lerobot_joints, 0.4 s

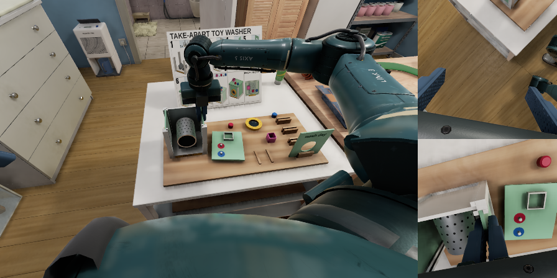R joints 86 46 -91 94 -93 86 68, 496 -231 129, 0 0 -100, -34 -94 0, 5. L joints 129 53 -104 119 -69 75 -16, 412 154 339, 26 -25 -93, -96 -19 -22, 110. Torso joints 371. Base. Head -29 49. Camera 98 -38 524, 58 -32 -75, -48 -88 0
{"right_j1.pos": 86.3, "right_j2.pos": 46.1, "right_j3.pos": -91.5, "right_j4.pos": 93.5, "right_j5.pos": -93.0, "right_j6.pos": 86.0, "right_j7.pos": 67.8, "right_grip.pos": 5, "left_j1.pos": 129.4, "left_j2.pos": 53.3, "left_j3.pos": -104.3, "left_j4.pos": 118.6, "left_j5.pos": -68.7, "left_j6.pos": 74.5, "left_j7.pos": -16.2, "left_grip.pos": 100, "t1.pos": 370.6, "forward.pos": 0.0, "left.pos": 0.0, "turn_left.pos": 0.0, "pan.pos": -29.0, "tilt.pos": 48.9}

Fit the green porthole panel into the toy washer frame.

{"right_j1.pos": 86.3, "right_j2.pos": 46.0, "right_j3.pos": -91.5, "right_j4.pos": 93.5, "right_j5.pos": -93.0, "right_j6.pos": 86.0, "right_j7.pos": 67.8, "right_grip.pos": 24, "left_j1.pos": 129.4, "left_j2.pos": 53.3, "left_j3.pos": -104.3, "left_j4.pos": 118.6, "left_j5.pos": -68.7, "left_j6.pos": 74.5, "left_j7.pos": -16.2, "left_grip.pos": 100, "t1.pos": 370.6, "forward.pos": -0.2, "left.pos": 0.0, "turn_left.pos": 0.0, "pan.pos": -28.9, "tilt.pos": 48.9}
